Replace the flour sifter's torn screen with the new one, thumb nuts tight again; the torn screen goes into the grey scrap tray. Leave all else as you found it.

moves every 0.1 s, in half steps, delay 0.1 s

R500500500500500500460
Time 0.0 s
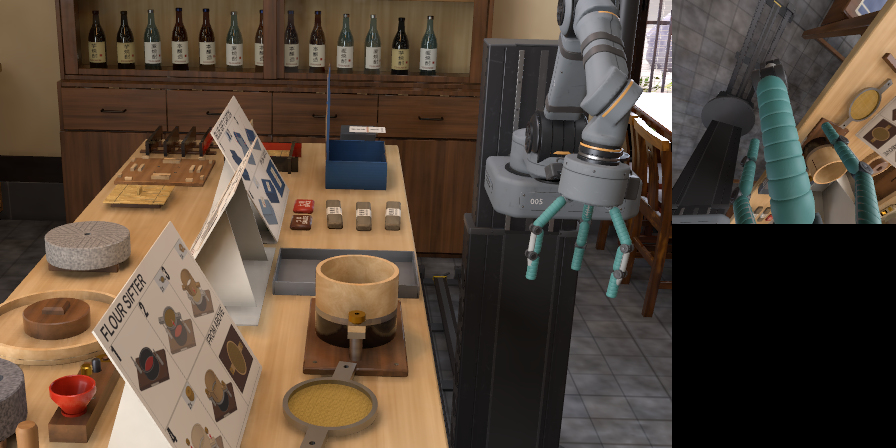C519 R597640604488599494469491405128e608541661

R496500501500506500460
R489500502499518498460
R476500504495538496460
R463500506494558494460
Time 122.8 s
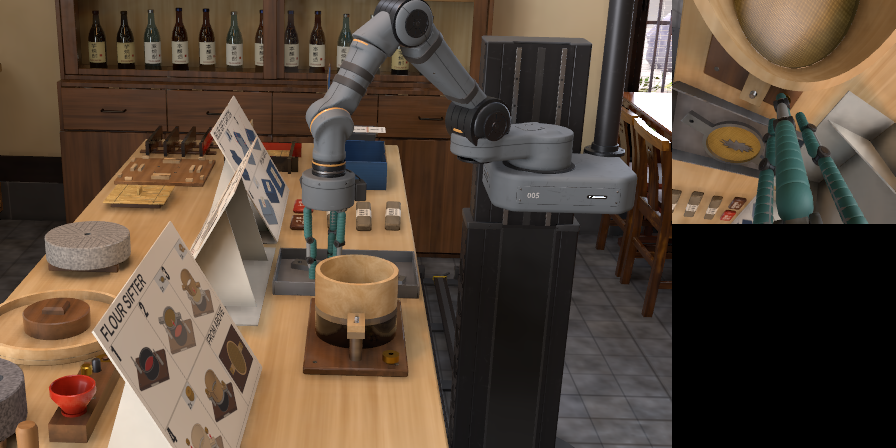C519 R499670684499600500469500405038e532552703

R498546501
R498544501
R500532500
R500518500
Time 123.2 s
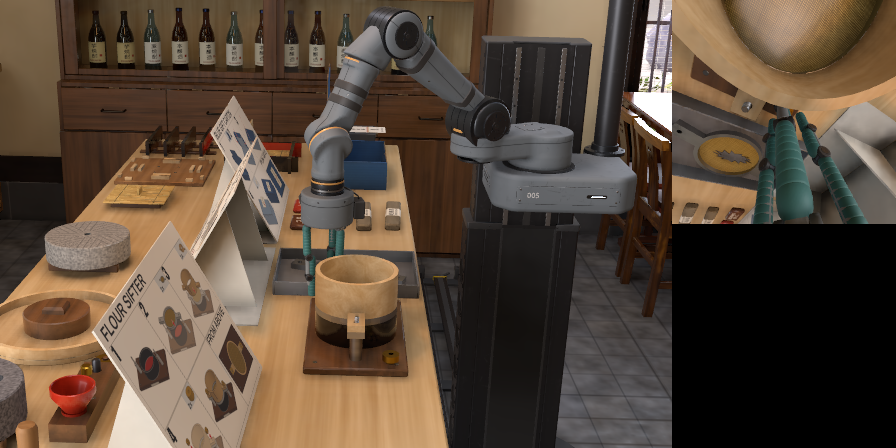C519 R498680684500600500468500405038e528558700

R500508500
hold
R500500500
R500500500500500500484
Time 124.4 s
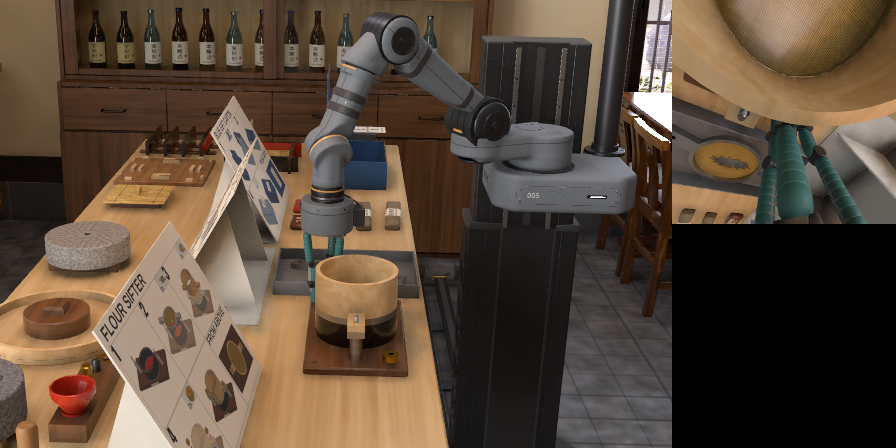C519 R498682684499600500469500405027e527559699

hold
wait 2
R500490500
R500476500
R500454500
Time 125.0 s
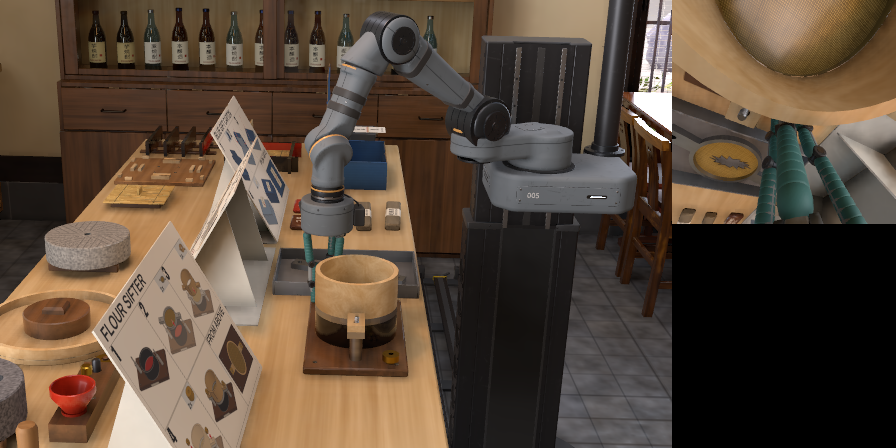C519 R498682684499600500469500405027e527559700

R500434500
R504420499499496498500
R511416498499490498500
R525428495502472499500
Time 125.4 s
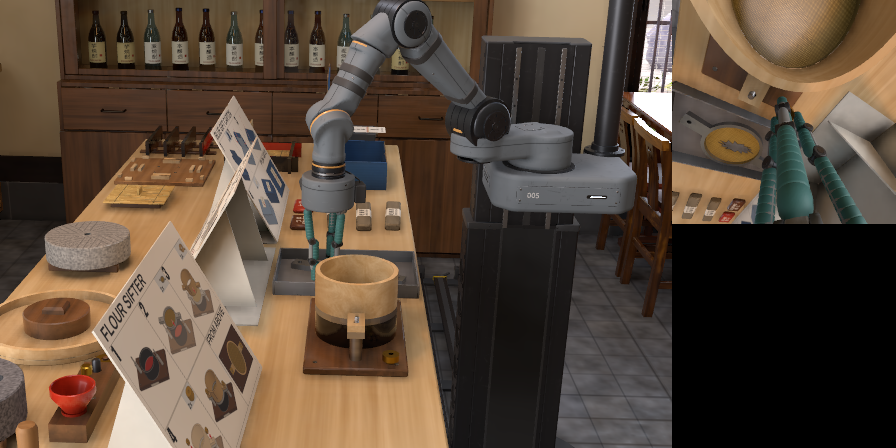C519 R499668684499600499470499405027e533551704

R540442492502454499500
R553462488502442499500
R555476489502440499500
R545488491501452497500
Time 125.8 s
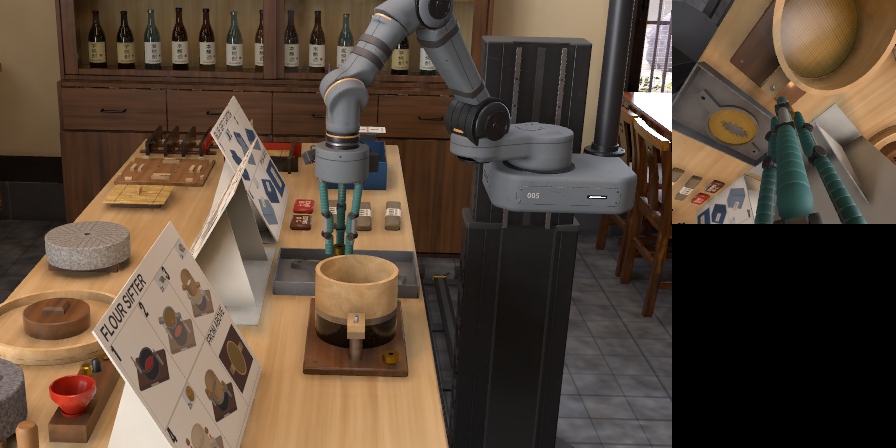C519 R506655682499600500500500400027e544543707

R527494494501468497500
R513498498499484498500
R504500499
hold
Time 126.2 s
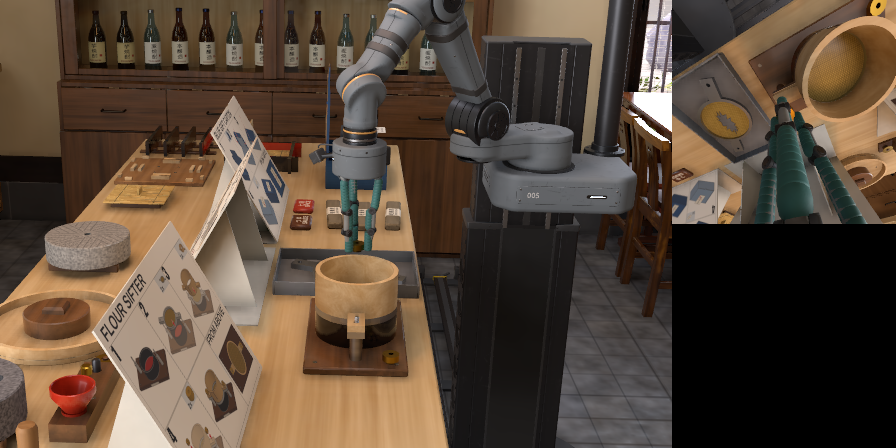C519 R513654680500600500526500403027e548541708

hold
hold
hold
R500504500
R500510500
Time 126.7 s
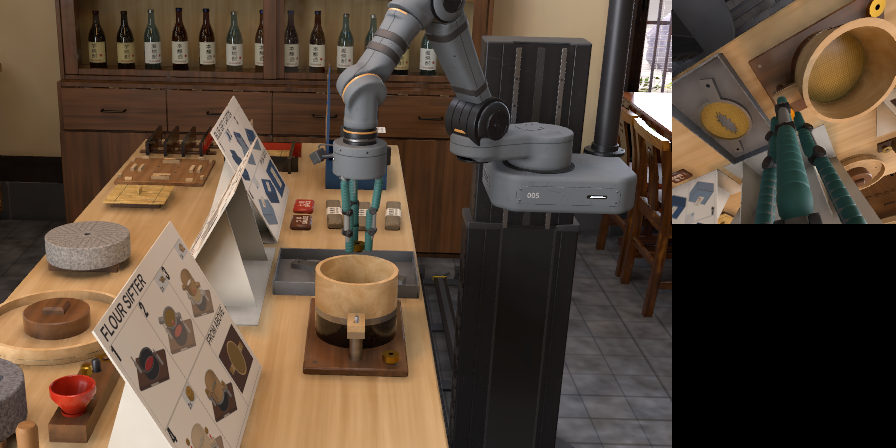C519 R513654680500600500526500403027e548541708

R500518500
R500524500
R500526500
R500526500
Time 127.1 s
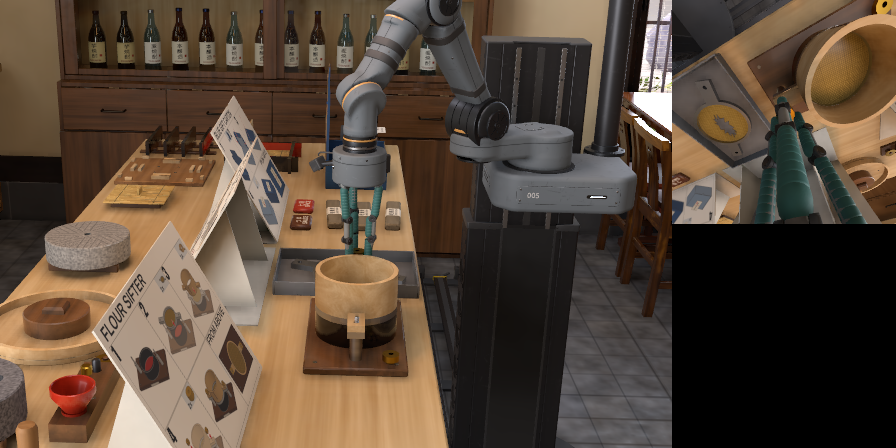C519 R513658680500600500526500403027e546542706

R498520501
R498512501
R500508500
R500508500501502502500
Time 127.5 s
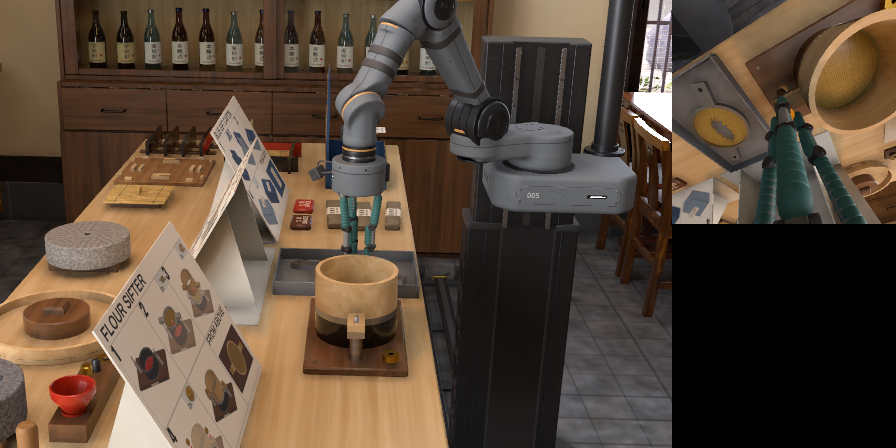C519 R513662681500600500526500403027e544544705

R500506500501516502500
R500506500500536500500
R500506500500568500500
R500504500500600500500
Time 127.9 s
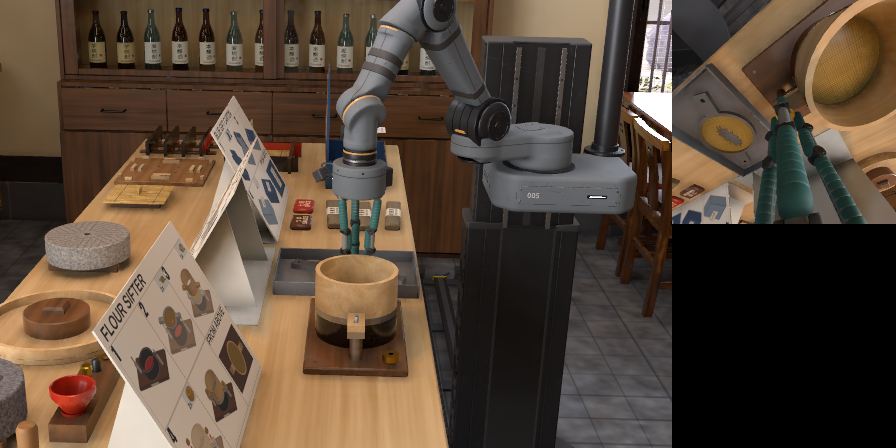C519 R513664680500600500506500400027e543544703

R499502498501612502500
R499500498500616500500
R499500498500618500500
R499500498500618500500
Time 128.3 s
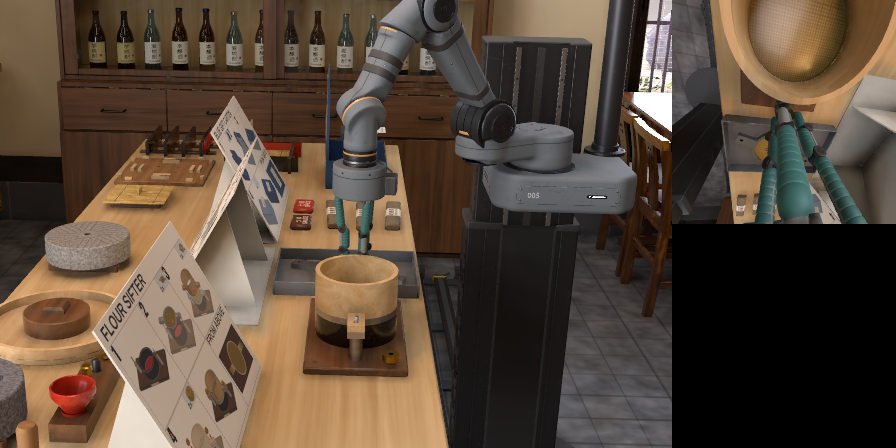C519 R513664680500600500429500430027e544544701

R497500499500616500500
R497500499500618500500
R497500499500618500500
R497500499500616500500
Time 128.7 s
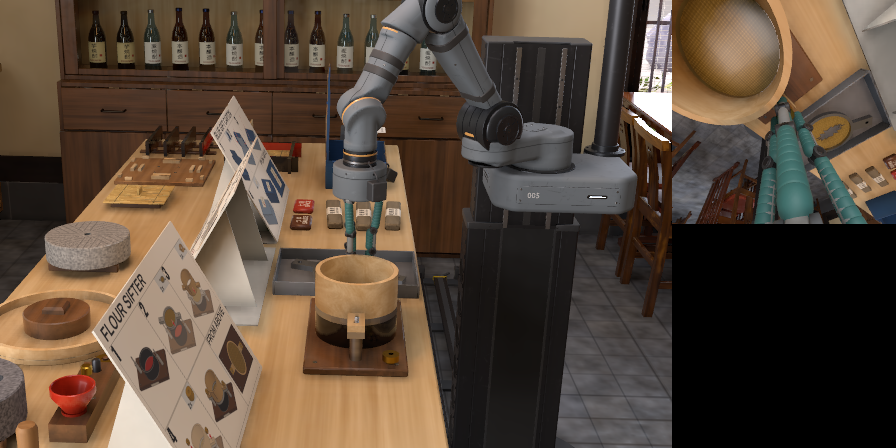C519 R513664680500600500401500510027e545544699

R496500498500616500500
R496500498500616500500
R496500498500618500500
R497500499501618502500
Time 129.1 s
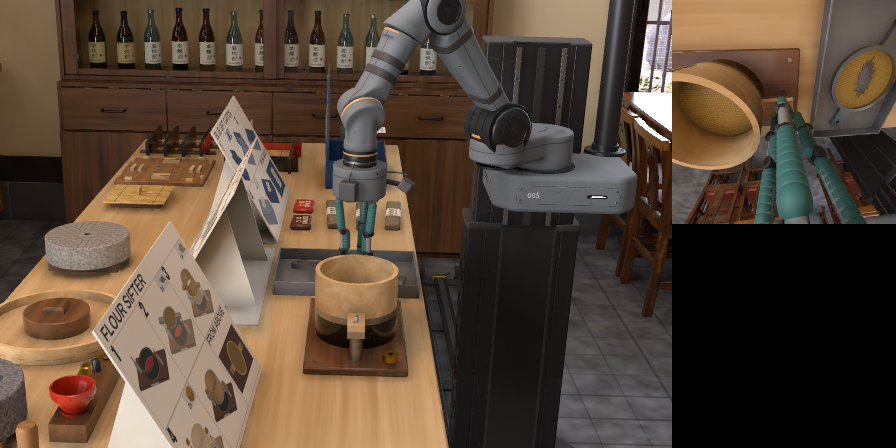C519 R514664680500600500444500583027e547545697

R497500499501618502500e502502496
R497500499500616500500
R496500501500618500500
R497500499501616502500
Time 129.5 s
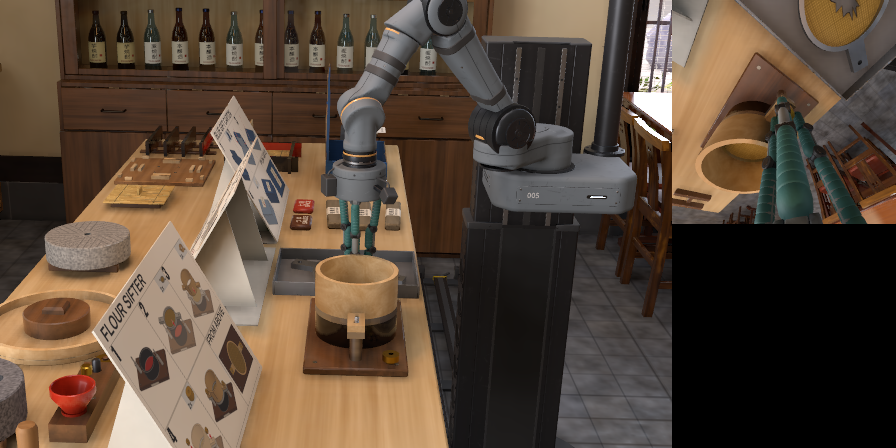C519 R514664680500600500529500596027e548545696

R497500499501618502500
R497500499500618500500
R497500499501618502500
R497500499501616502500
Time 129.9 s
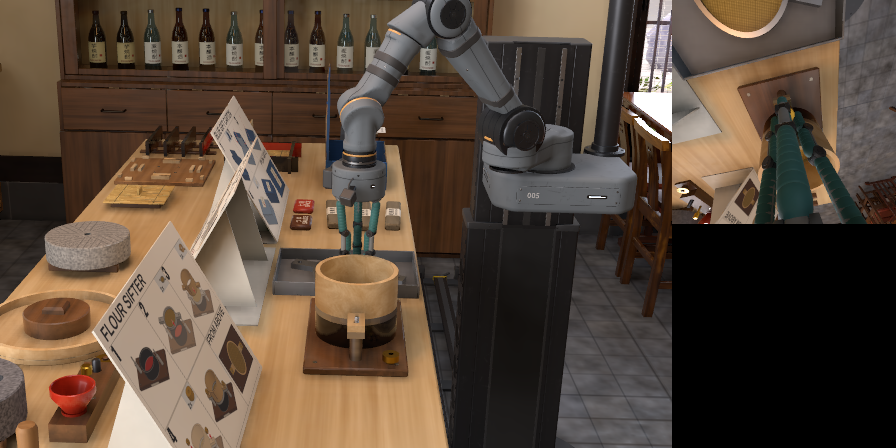C519 R513664680500600500593500537027e549546695

R497500499500616500500
R497500499501616502500
R497500499501616502500
R497500499500612500500
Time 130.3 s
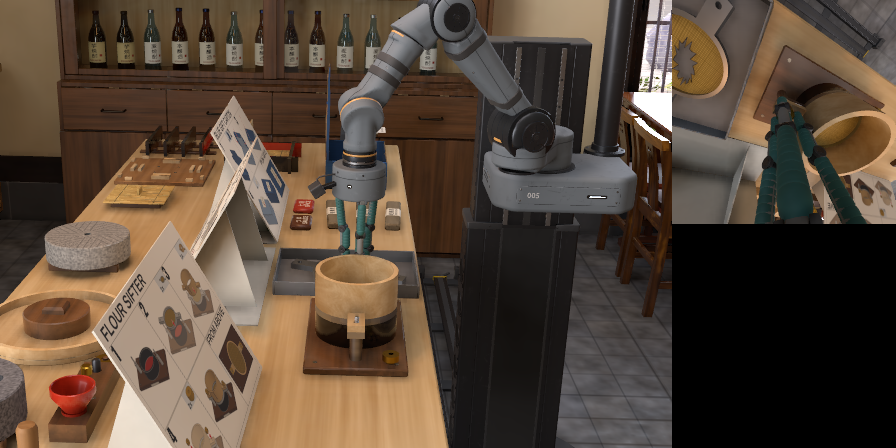C519 R513664680500600500588500453027e551547693

R497500499500588500500
R499500498501560502500
R499500498500550500500
R498500497500546500500
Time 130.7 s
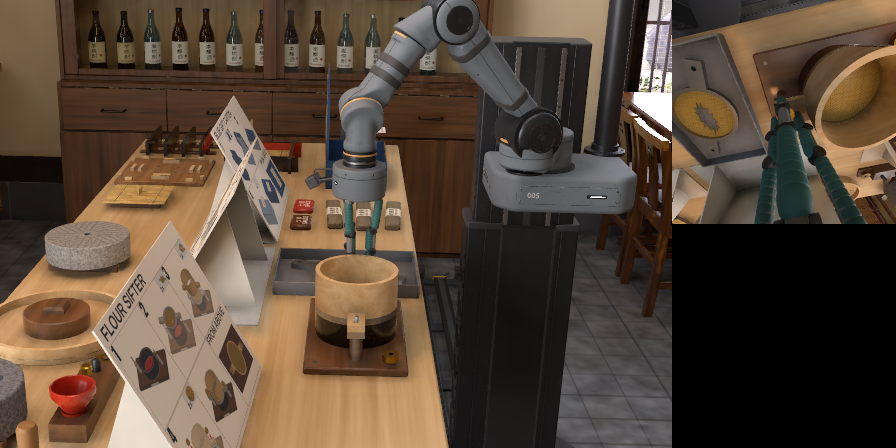C519 R513664681500600500546500411027e553549693

R498500497500542500500e508510494
R498500497500526500500
hold
hold
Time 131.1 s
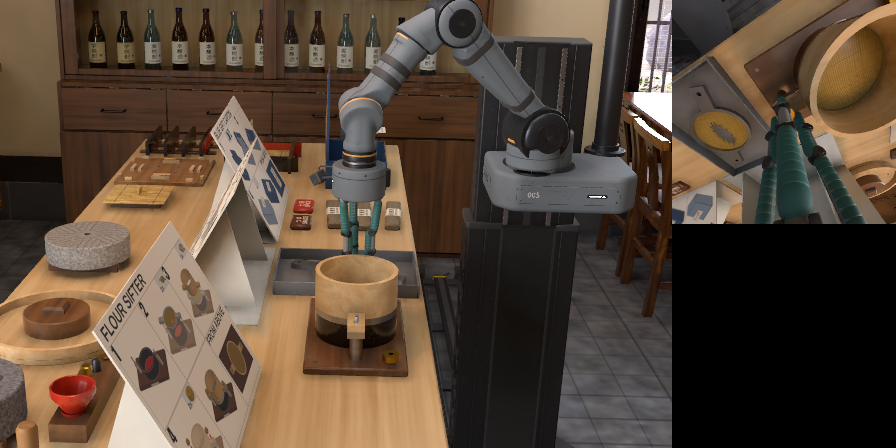C519 R513664681500600500522500402027e554550692

R499500498496450501510
R497500499492400503508
R498500501492382503500
R501500502495382503500
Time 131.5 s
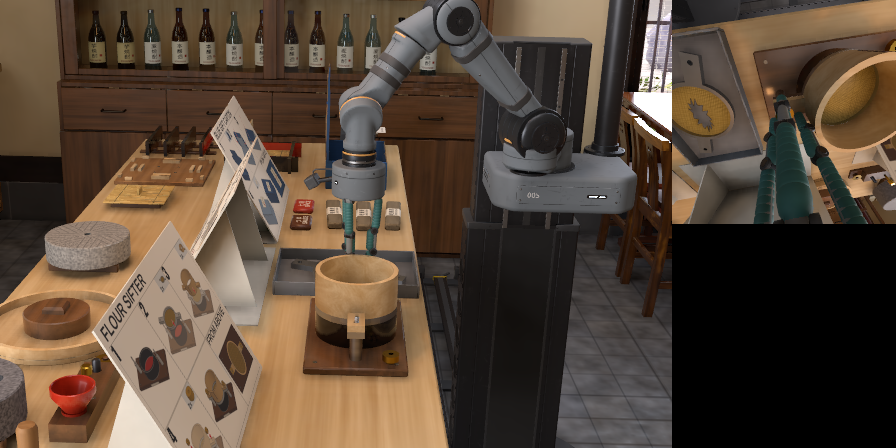C519 R513664680499600497564498423035e554549693

R503500501496380505500
R502500499499380506500
R500500500499380506500
R501500502499380506500
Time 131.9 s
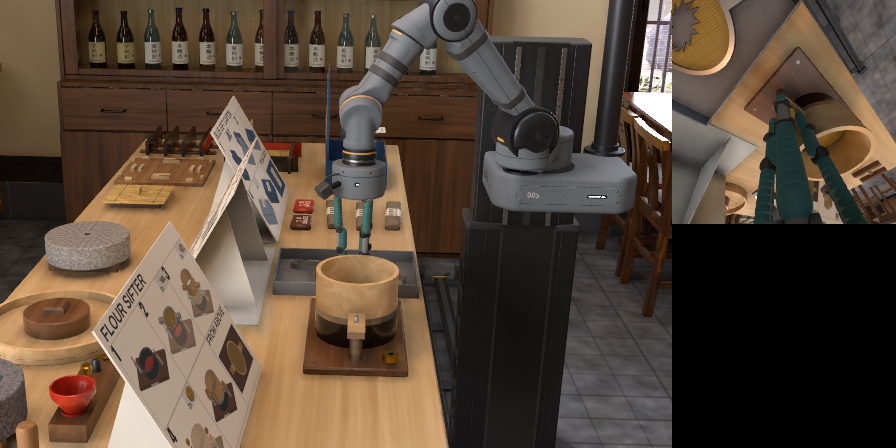C519 R513664680500600495600501502035e552547695

R498500501499382506500
R500500500499380506500
R500500500499380506500
R500500500500382507500
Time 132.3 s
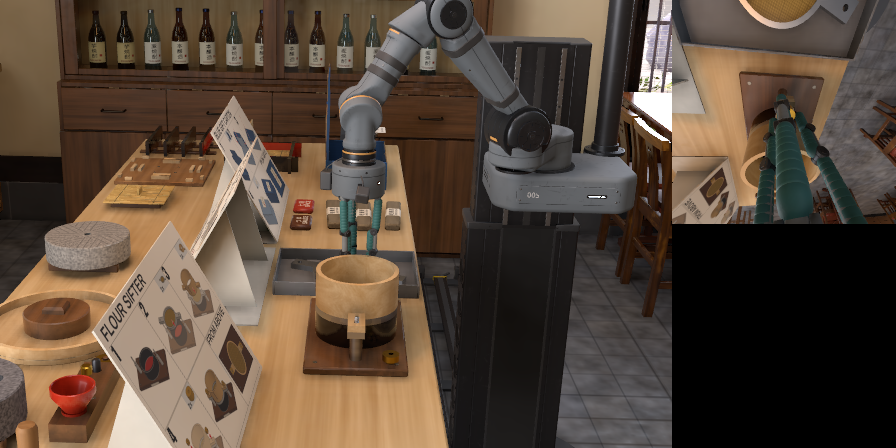C519 R513664681500600495561504579035e551546696

R500500500499382506500
R500500500499382506500
R501500502499380506500
R500500500499382506500
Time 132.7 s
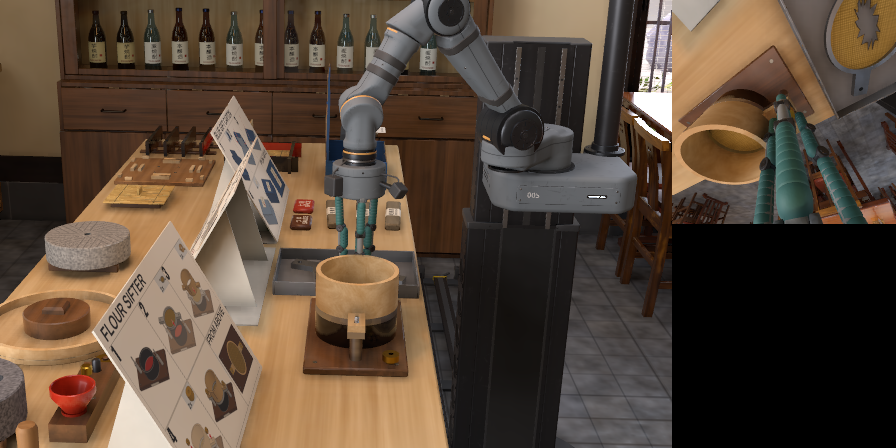C519 R513664681499600495476505597035e549545697

R500500500500380507500
R500500500502380506500
R500500500501382504500
R500500500501382504500
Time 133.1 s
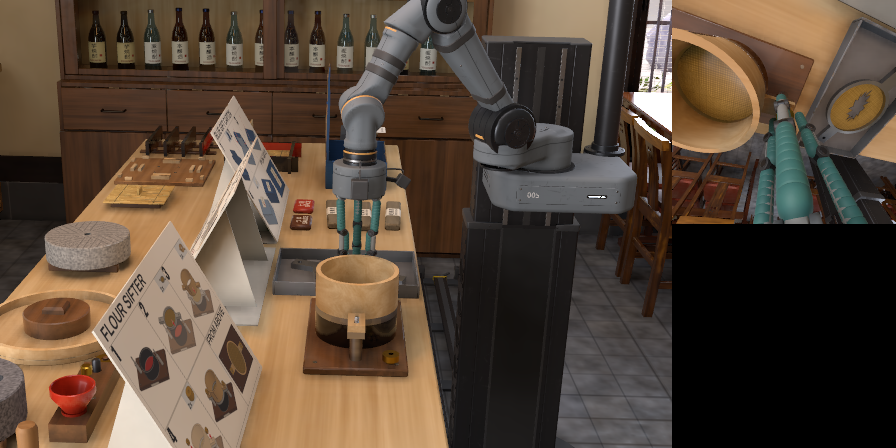C519 R513664680499600495409501541035e548544698

R499500503499384506500
R500500500499382506500
R500500500503382505500
R500500500507398503487
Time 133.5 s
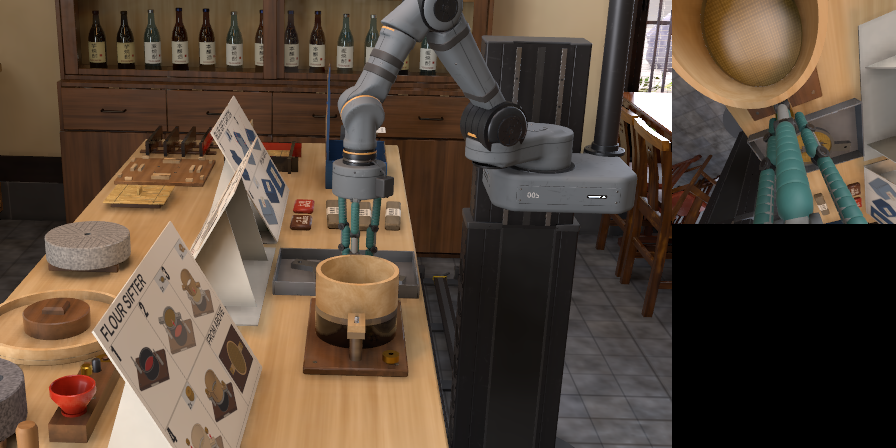C519 R513664681499600495411497455035e546544700

R502500499507482500500
R499500498504570499500
R500500500503612501500
R498500501502618499500
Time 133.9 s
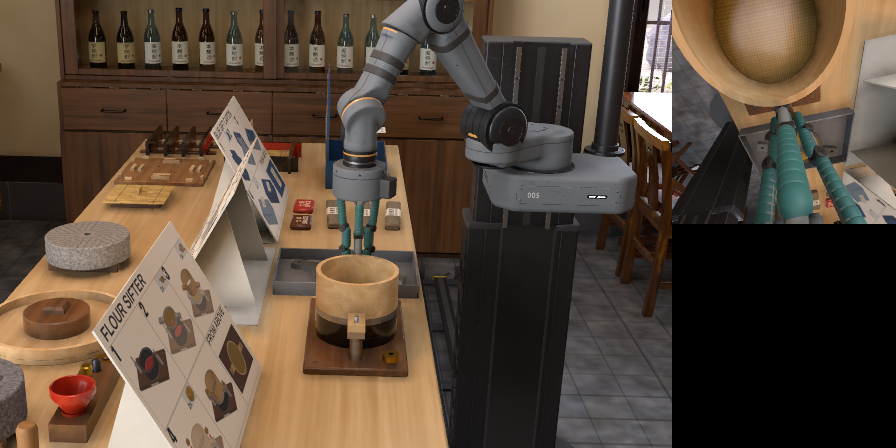C519 R513664680499600500409499459028e546544698

R498500501500618500500
R498500501500618500492
R498500501500618500500
R498500501500616500500
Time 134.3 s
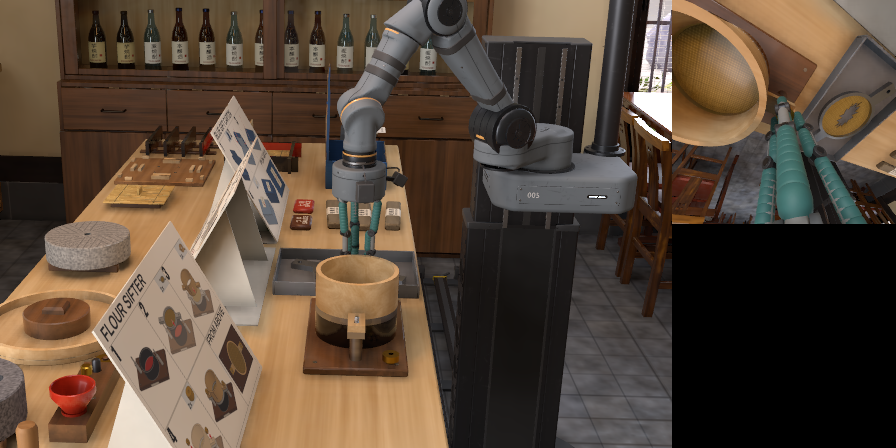C519 R513664680500600500411500545027e547545696

R500500500500618500500
R500500500500618500500
R500500500500618500500
R500500500500618500500
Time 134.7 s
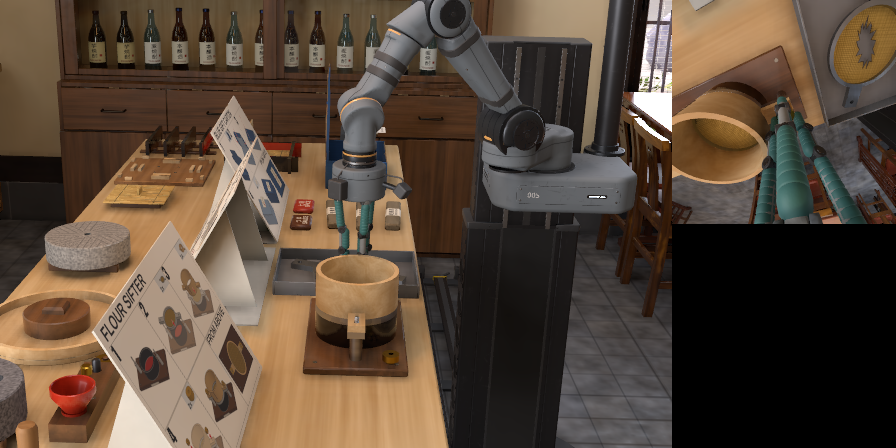C519 R513664681500600500478500598027e549546695

R499500498500618500500
R499500498500618500500
R499500498500618500500
R499500498500618500500
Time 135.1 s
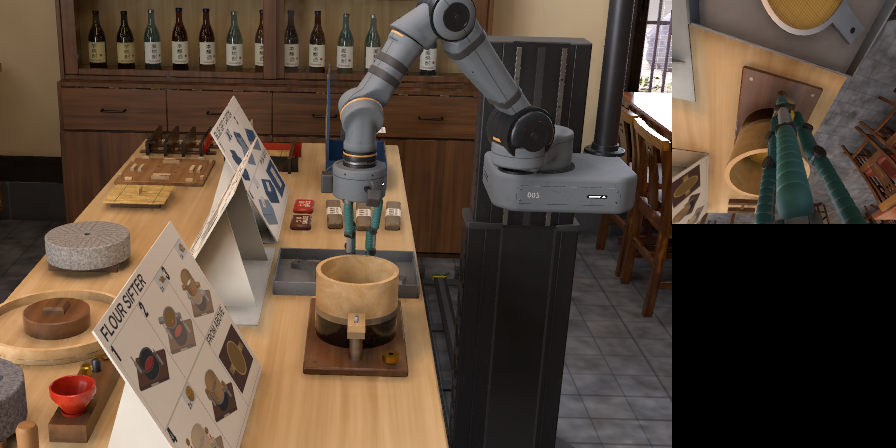C519 R513664681500600500562500578027e551547694

R497500499500618500500
R497500499500616500500
R497500499500616500500
R496500498500618500500
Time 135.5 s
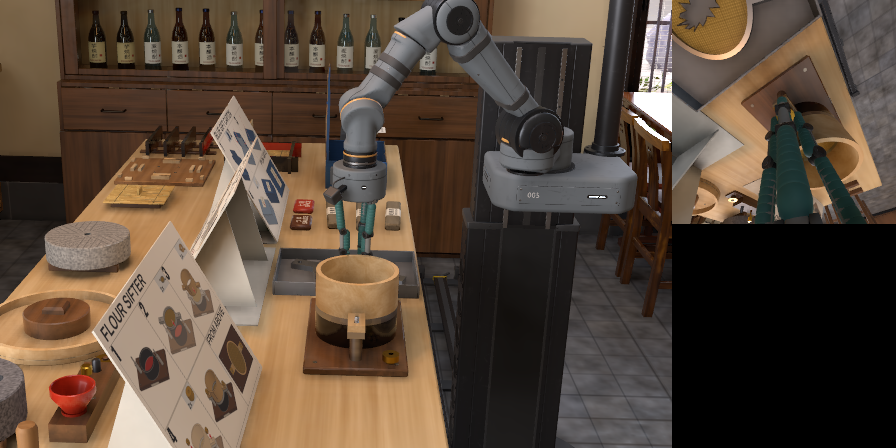C519 R514664681500600500600500502027e553549693

R496500498500620500500
R496500498500618500500
R497500499500616500500
R497500499500608500500
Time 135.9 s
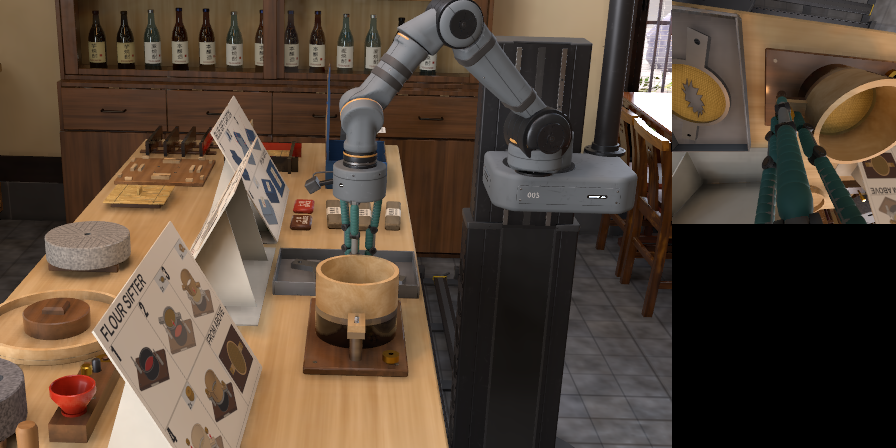C519 R514664681500600500564500424027e555550692

R497500499500570500500
hold
hold
hold
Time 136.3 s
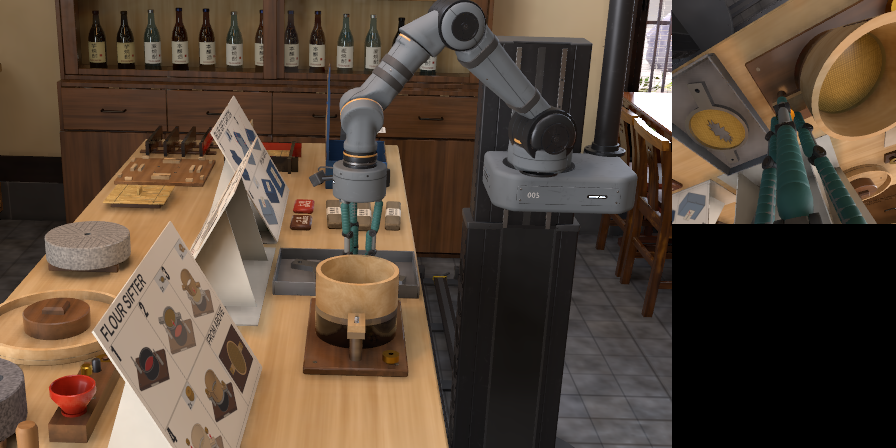C519 R514664681500600500528500404027e556551692

R497500499496450501510
R498500501492400503508
R498500501492378503500
R501502502495378503500
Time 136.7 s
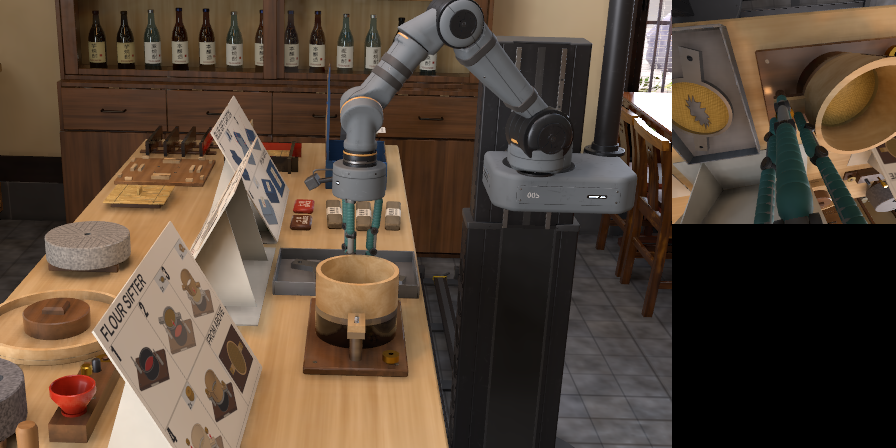C519 R513664681499600497568498426035e555550693

R500500500496380505500
R500500500499382506500
R502500499500380507500
R500500500500380507500
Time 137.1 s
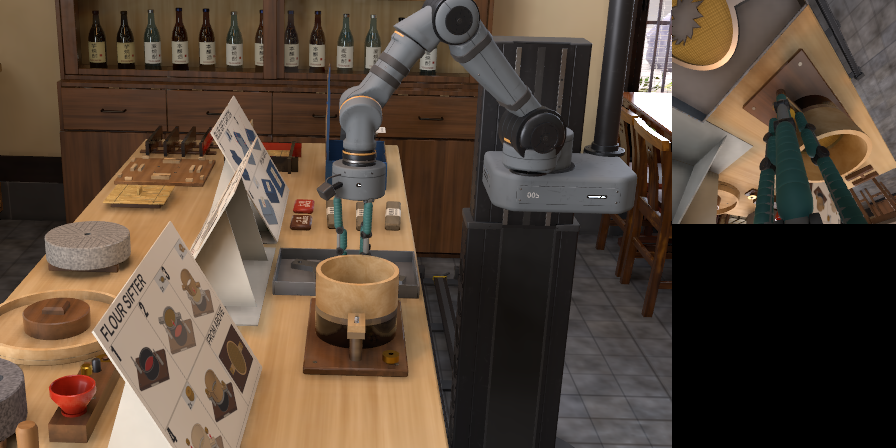C519 R513664681500600495600501508035e553549694

R500500500499382506500
R500500500499382506500
R501500502499382506500
R501500502501380504500
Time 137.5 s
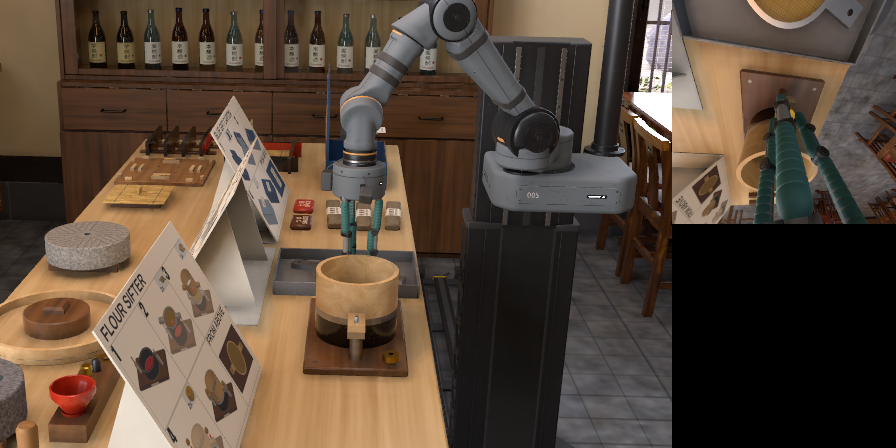C519 R513664681499600495556505583035e552547695

R500500500501380504500
R500500500499380506500e487492509
R500500500499382506500
R498500501499382506500
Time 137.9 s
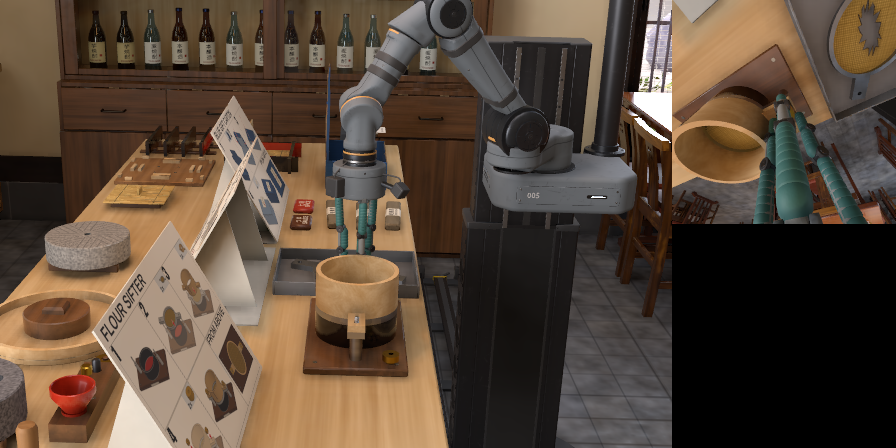C519 R514664681500600495470505595035e550546696

R500500500499382506500
R500500500499382506500
R500500500500380507500
R500500500500382507500
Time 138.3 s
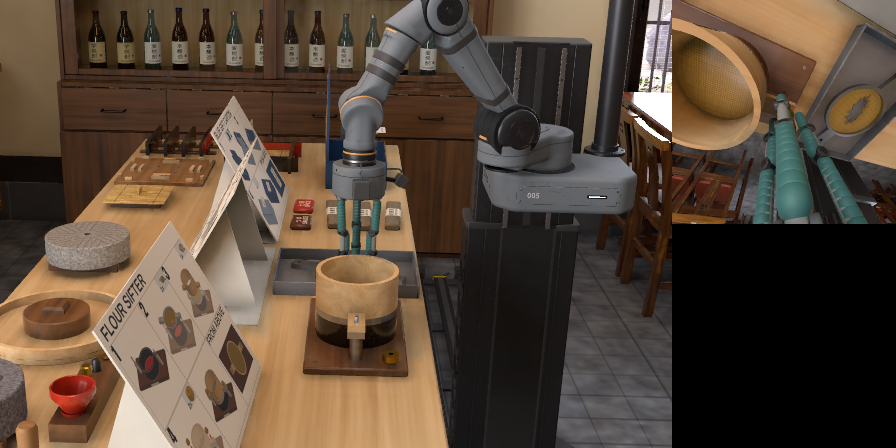C519 R513664681500600495407501536035e548545698

R500500500499382506500
R501500502501380504500
R500500500505382504500
R500500500507400503487
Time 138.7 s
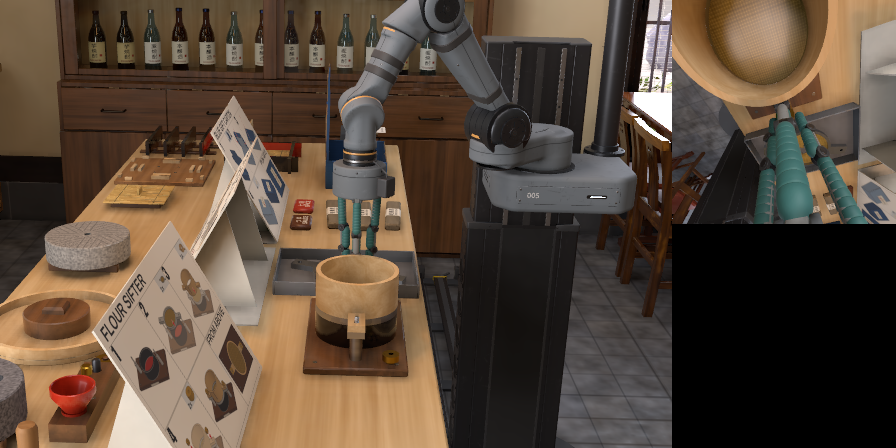C519 R513664681500600496414497450035e547544699

R501500497506480501500
R500500500504570499500
R500500500504612499500
R498500501502620499500
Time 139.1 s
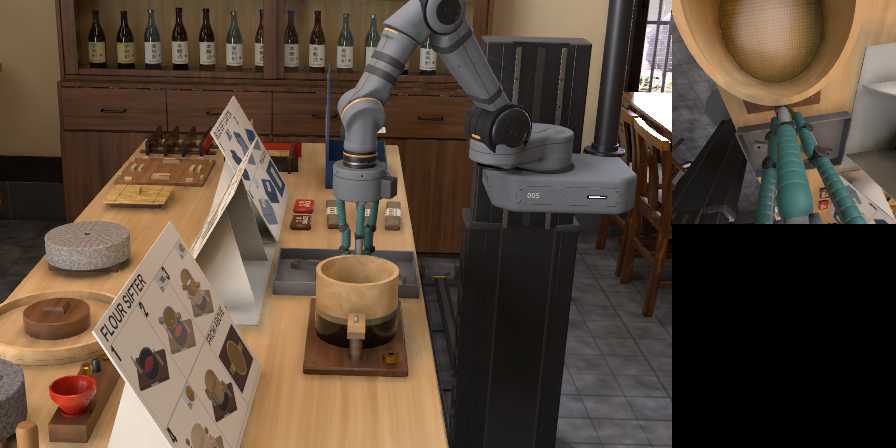C519 R514664680500600500412500453028e547545697

R498500501500622500500
R498500501500622500492
R498500501500620500500
R498500501500618500500
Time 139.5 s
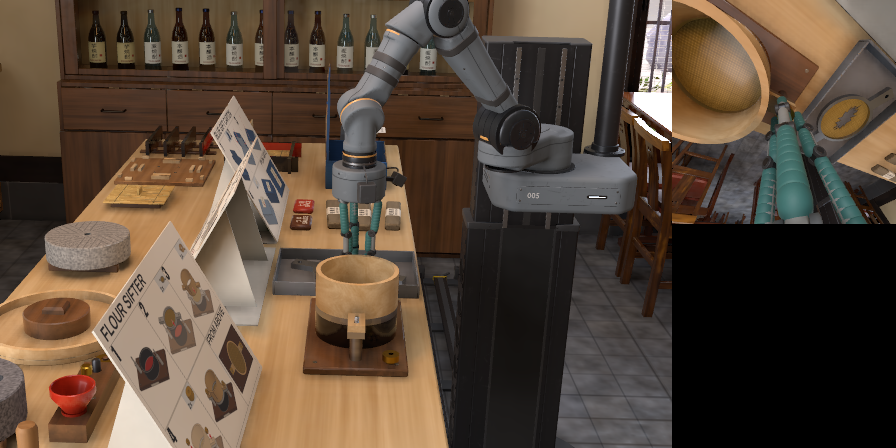C519 R513664680500600500409500541027e548546695

R500500500500620500500
R500500500500620500500
R500500500500620500500
R500500500500620500500
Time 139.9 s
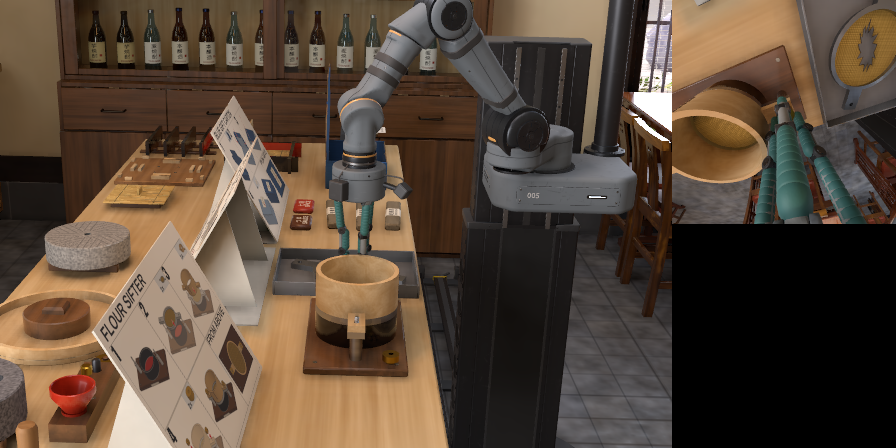C519 R513665680500600500475500597027e550547694

R500500500500620500500
R500500500500618500500
R500500500500620500500
R500500500500620500500
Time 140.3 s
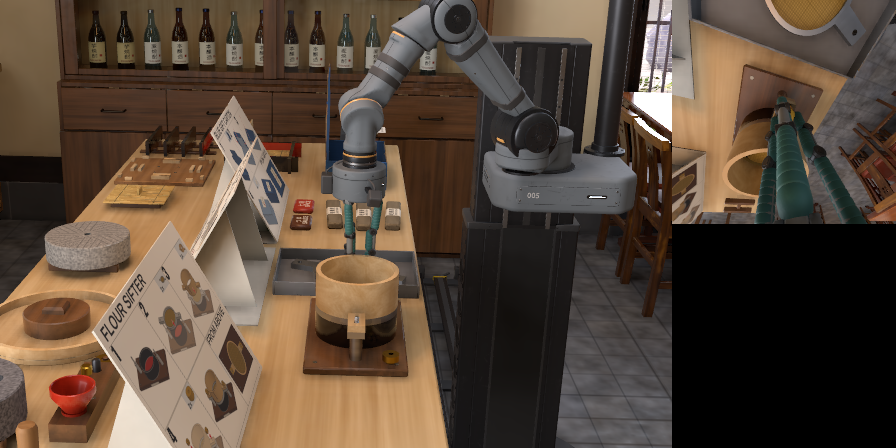C519 R513665681500600500560500580027e552548693

R500500500500618500500
R500500500500616500500
R499500498500618500500
R499500498500620500500
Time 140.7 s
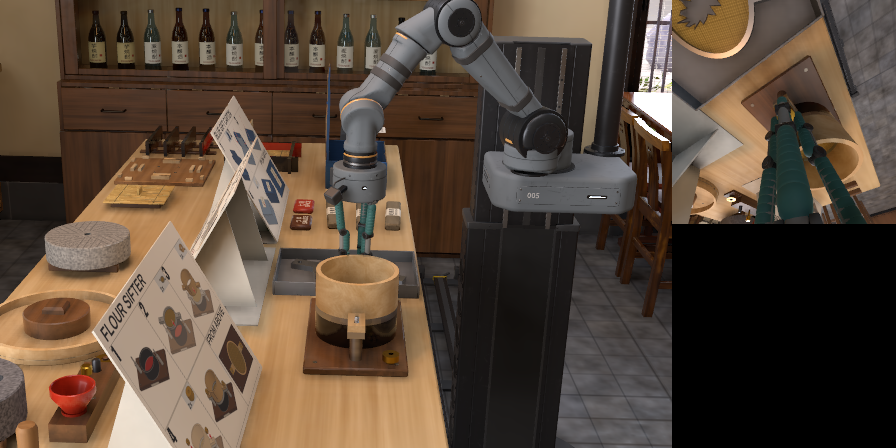C519 R513665681499600500600501503027e554549692

R499500498500620500500
R499500498500618500500
R499500498500618500500
R499500498500612500500
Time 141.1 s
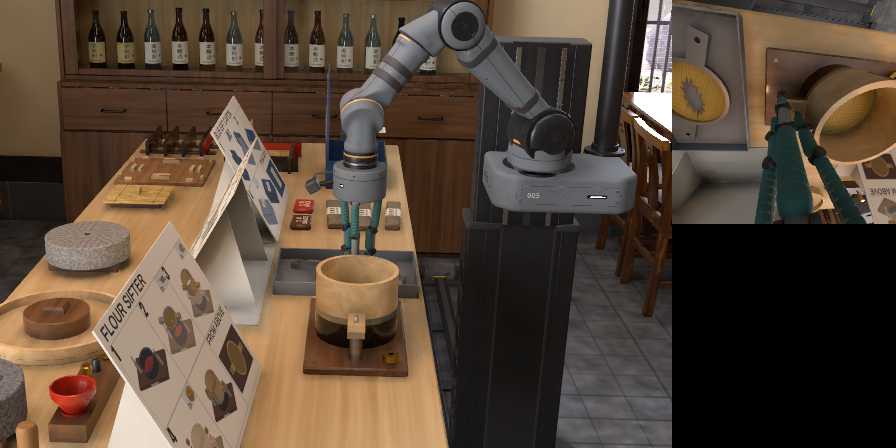C519 R514665681499600500565501424027e556551692

R499500498500570500500
hold
hold
hold
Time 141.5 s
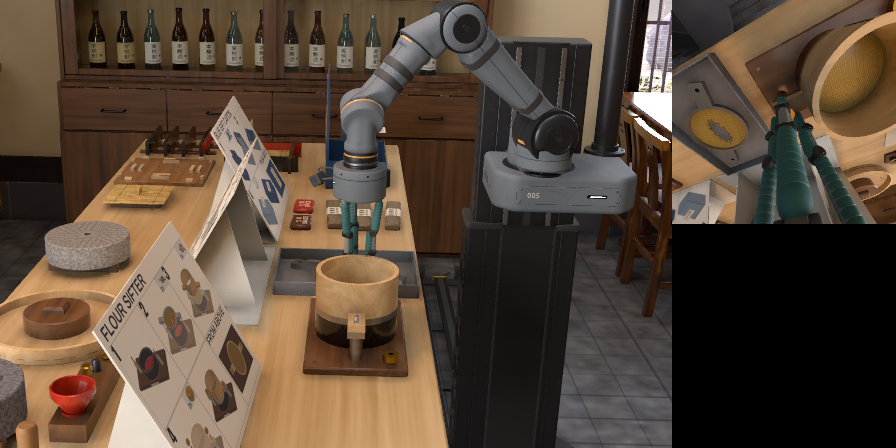C519 R514665681499600500528501404027e557552692

R499500498496450501510
R498500501491400501508
R500500500492382503500
R500500500495380503500
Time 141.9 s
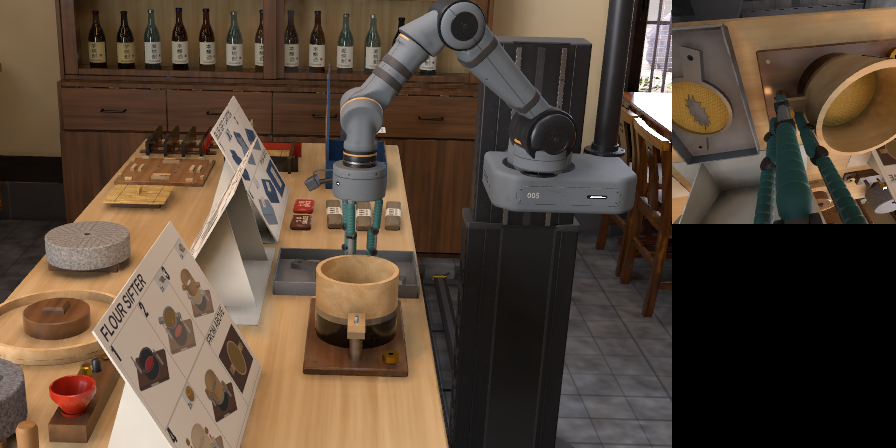C519 R513665681500600497568498427035e556551693

R502500499496380505500
R501502502499380506500
R499500503500382507500
R500500500500380507500
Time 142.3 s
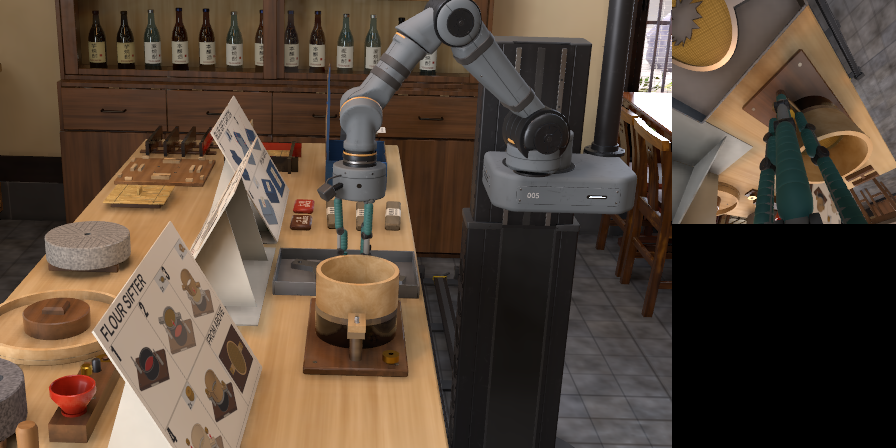C519 R514665681500600495600501508035e554550694

R500500500499380506500
R500500500499382506500
R500500500499382506500
R500500500499380506500
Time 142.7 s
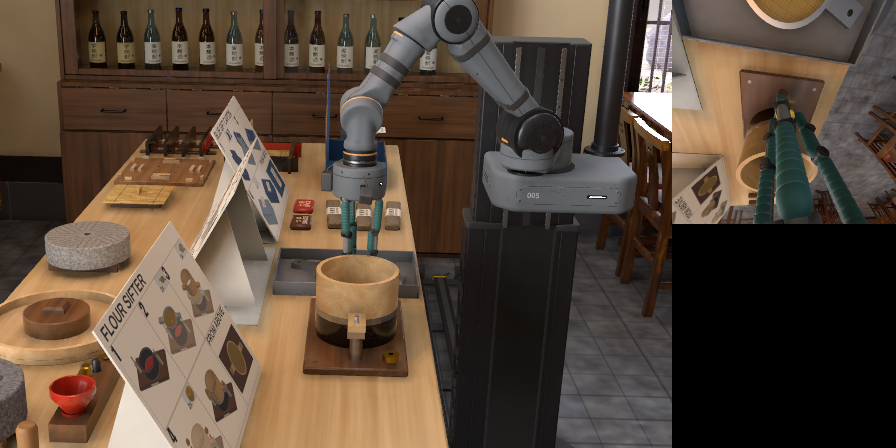C519 R514665681499600495556505583035e553548695

R500500500502382506500
R500500500500380507500
R500500500499380506500
R501500502501382504500
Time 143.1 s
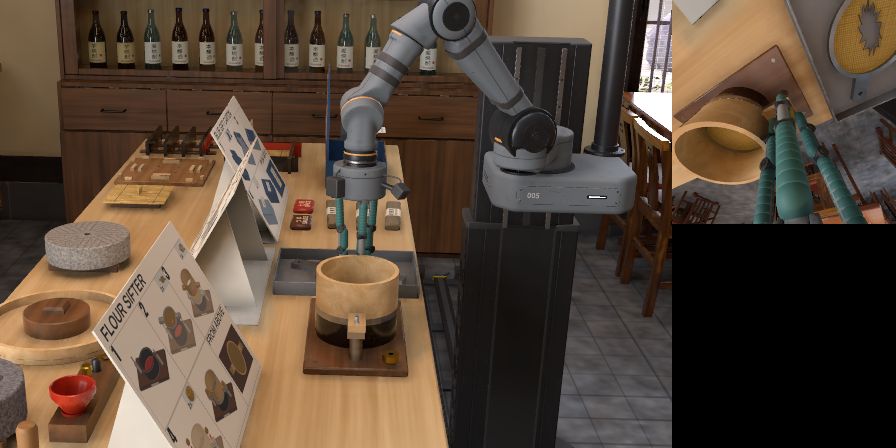C519 R514665681499600495469505595035e552547695

R498500501501384504500
R500500500499382506500
R500500500499380506500
R500500500499382506500
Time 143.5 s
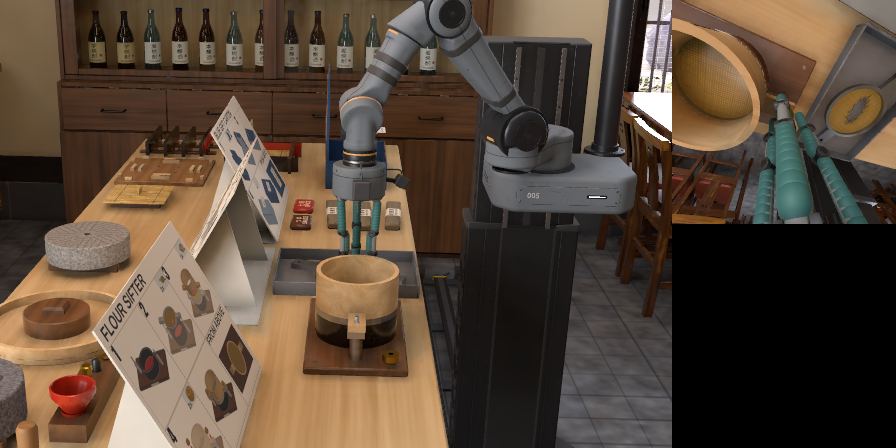C519 R513665681499600495407501536035e550546696

R500500500499382506500
R500500500500382507500
R500500500503382505500
R500500500507396503487
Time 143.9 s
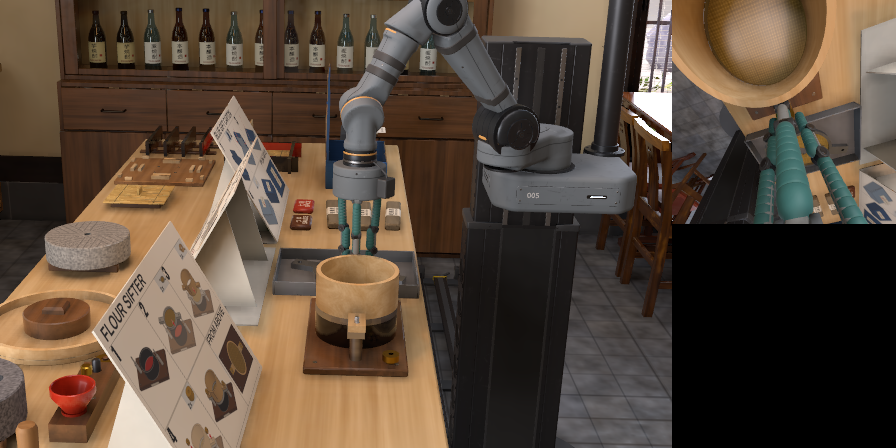C519 R514665681499600495414497450035e548545698

R500500500507482500500
R500500500506570498500
R500500500503612501500
R500500500501620502500
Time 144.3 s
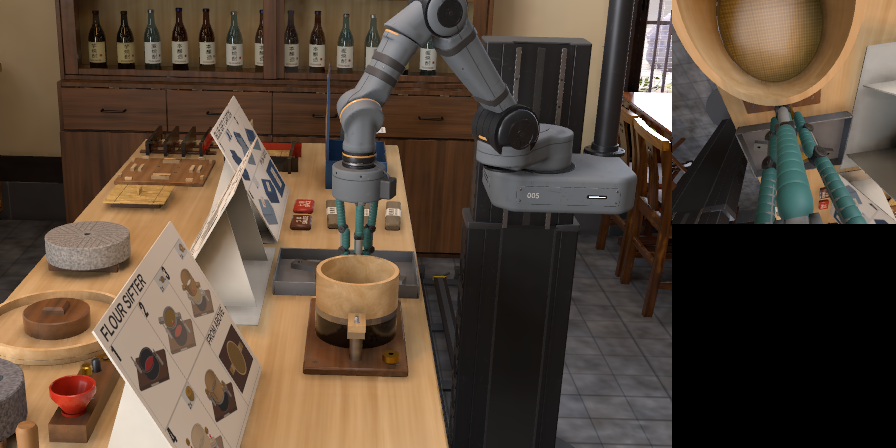C519 R513665681500600500411500454028e548546696

R500500500500620500500
R500500500500620500492
R500500500500620500500
R500500500500618500500
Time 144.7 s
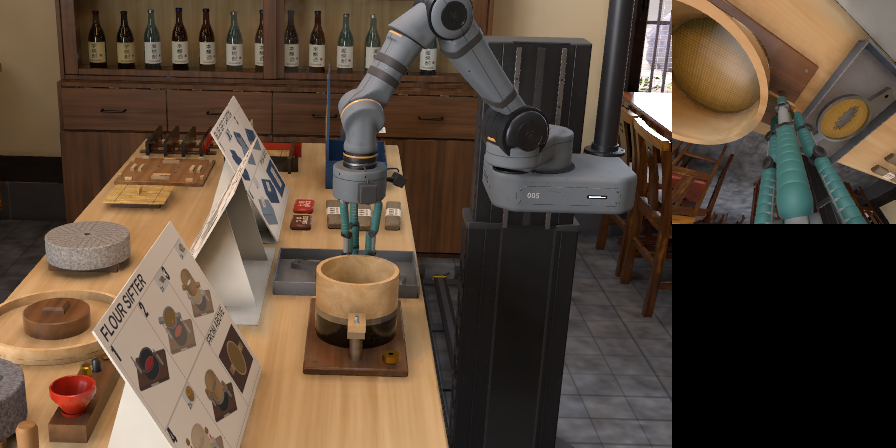C519 R514665681500600500409500541027e550547694

R500500500500618500500
R500500500500618500500
R500500500500620500500
R498500501500618500500
